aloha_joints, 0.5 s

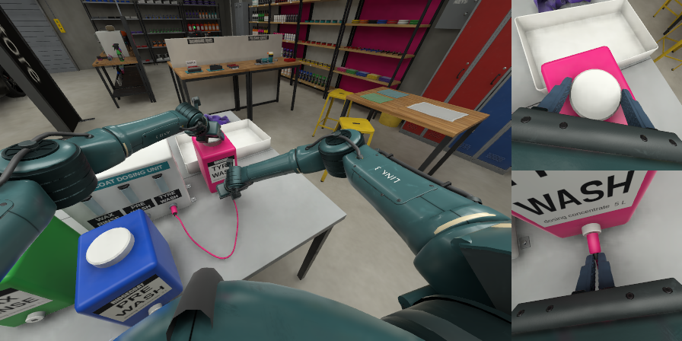R joints 81 12 -117 72 -125 44 70, 592 -36 40, 51 12 -85, 24 -97 1, 7. L joints 89 2 -100 43 -106 43 31, 734 -3 232, 66 -22 -72, -34 -94 -2, 78. Torso joints 471. Base. Head -15 42. Camera 105 -22 586, 72 -19 -66, -25 -97 0
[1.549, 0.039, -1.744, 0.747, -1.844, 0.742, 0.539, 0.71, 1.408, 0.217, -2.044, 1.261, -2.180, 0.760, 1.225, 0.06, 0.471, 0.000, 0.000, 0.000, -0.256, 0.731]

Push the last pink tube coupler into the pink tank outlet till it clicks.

[1.535, 0.021, -1.737, 0.727, -1.805, 0.776, 0.506, 0.62, 1.384, 0.194, -2.037, 1.172, -2.177, 0.703, 1.186, 0.00, 0.470, 0.000, 0.000, 0.000, -0.256, 0.731]
